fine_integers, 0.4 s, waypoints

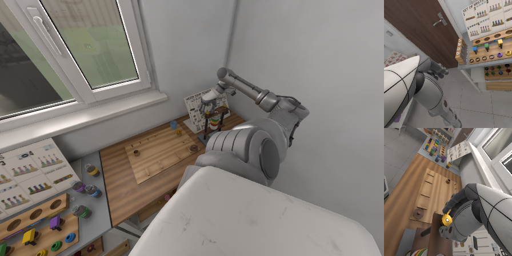R 256 -709 279, 0 0 -100, 78 62 0, 30, tips 15 28 134, 26 74 136, 7 73 135, -11 43 66. L 451 510 373, 0 0 -100, -100 0 0, 104, tips 9 10 133, 25 -112 135, 6 -113 135, -11 -113 131. Base. Head -66 44. Camera 84 -76 774, 29 -66 -70, -91 -40 0
25643,-70942,27887,13665,28234,-49,2962,1479,2752,13397,2575,7366,13585,666,7301,13469,-1069,4330,6578,45094,50957,37265,-22180,22210,15,10370,876,999,13307,2487,-11243,13486,648,-11259,13531,-1133,-11327,13128,0,0,0,-11545,7689

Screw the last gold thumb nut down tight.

25716,-70982,27907,1980,31337,-30,2054,1583,3176,13449,2574,6705,13584,666,6918,13566,-1070,4328,7099,45160,50921,37254,-22190,22217,10,10370,876,999,13307,2487,-11243,13486,648,-11259,13531,-1133,-11327,13127,-3,-3,-1,-11540,7690
